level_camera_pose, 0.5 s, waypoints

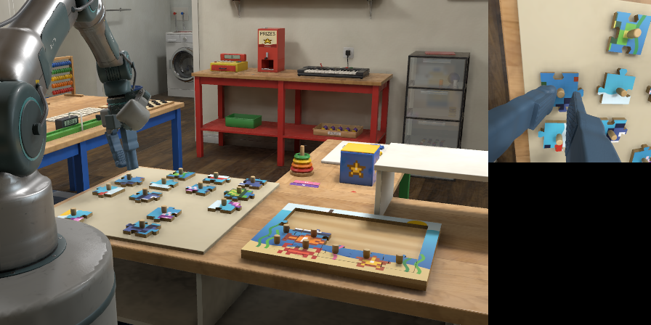R -290 404 1418, 12 99 -9, 80 -15 -58, 19. Base. Camera 461, 0 27 96, 100 0 0
R427601604512599491580485442019 B500500500

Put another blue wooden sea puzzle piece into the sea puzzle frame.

R427603605512599492581486443019
